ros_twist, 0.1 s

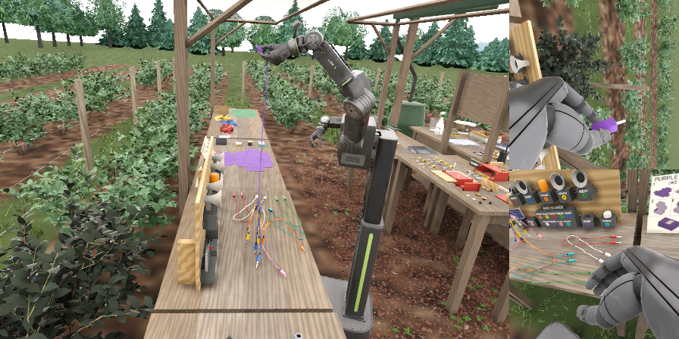R 268 -377 1145, -36 66 -66, 93 33 -17, 21, tips 12 23 105, 18 56 105, 3 57 105, -10 57 102, -23 58 92. L 459 469 1722, 92 -39 11, -33 -57 75, 2, tips 15 -29 104, 13 -49 105, 5 -38 52, -8 -36 47, -18 -35 43. Base. Camera 108 1770 1739, 24 -90 -35, -96 -28 5

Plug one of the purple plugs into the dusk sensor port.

right_twist: {linear: {x: -0.001, y: 0.001, z: 0.075}, angular: {x: 0.00, y: 0.00, z: 0.00}}
right_gripper: {position: 0.021}
right_thumb: {thumb_x: 0.000, thumb_y: 0.000, thumb_z: 0.000}
right_index: {index_x: 0.000, index_y: 0.000, index_z: 0.000}
right_middle: {middle_x: 0.000, middle_y: 0.000, middle_z: 0.000}
right_ring: {ring_x: 0.000, ring_y: 0.000, ring_z: 0.000}
right_little: {little_x: 0.000, little_y: 0.000, little_z: 0.000}
left_twist: {linear: {x: 0.003, y: 0.001, z: 0.080}, angular: {x: 0.00, y: 0.00, z: 0.00}}
left_gripper: {position: 0.000}
left_thumb: {thumb_x: 0.000, thumb_y: 0.000, thumb_z: 0.000}
left_index: {index_x: 0.000, index_y: 0.000, index_z: 0.000}
left_middle: {middle_x: 0.000, middle_y: 0.000, middle_z: 0.000}
left_ring: {ring_x: 0.000, ring_y: 0.000, ring_z: 0.000}
left_little: {little_x: 0.000, little_y: 0.000, little_z: 0.000}
cmd_vel: {linear: {x: 0.000, y: 0.000}, angular: {z: 0.00}}
